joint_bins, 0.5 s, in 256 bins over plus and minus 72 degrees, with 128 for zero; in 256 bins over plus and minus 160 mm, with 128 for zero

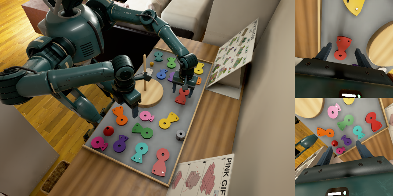R joints 134 51 -124 100 -64 88 -23, 445 -273 969, -1 1 -100, 90 -44 -1, 74. L joints 99 -6 -123 37 -57 78 -54, 600 14 818, 0 1 -100, -100 1 0, 74. Torso joints 269. Base. Camera 682 -642 1564, -24 58 -78, 92 38 -1

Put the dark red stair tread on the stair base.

112 124 128 108 121 123 213 172 126 127 128 126 128 127 128 172 127 128 128 128
